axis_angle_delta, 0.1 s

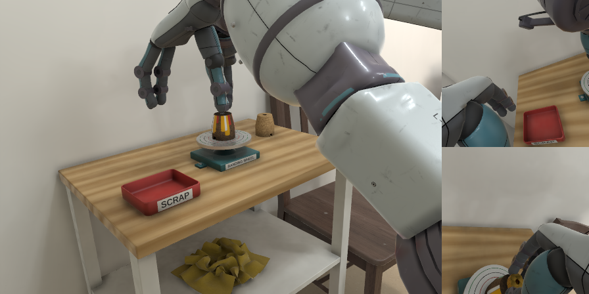R 773 182 148, 0 0 -100, 42 -91 0, 18, tips 21 40 152, 31 79 154, 5 78 153. L 687 445 221, 0 0 -100, -100 0 0, 110, tips 22 7 153, 30 -123 155, 6 -124 154. Camera 335 946 347, 47 -81 -34, -87 -49 -5

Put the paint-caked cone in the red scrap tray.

right position: 0.0 -0.1 0.2; rotation: 0.01 -0.01 1.00 18.6; gripper: 0.3; thumb: 0.3 1.8 -0.6; index: -0.2 -1.4 -0.5; middle: 0.0 -0.6 -0.2
left position: 0.0 0.0 0.0; gripper: 9.1; thumb: 0.0 -1.0 0.0; index: 0.0 1.0 0.0; middle: 0.0 1.1 0.0
